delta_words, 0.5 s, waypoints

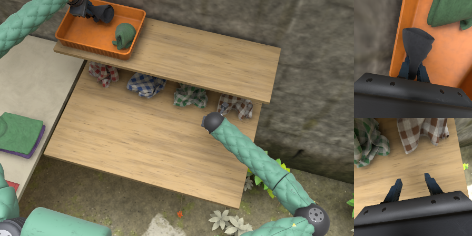R 181 1610 807, 12 91 41, 96 0 -28, 59. L -343 1271 1160, 24 90 37, -19 42 -89, 18. Base. Camera 1705, 0 89 46, 100 -1 0

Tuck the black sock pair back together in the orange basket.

L down 27 away 3 tipaway 1 tipleft 1 close 5 B500500500
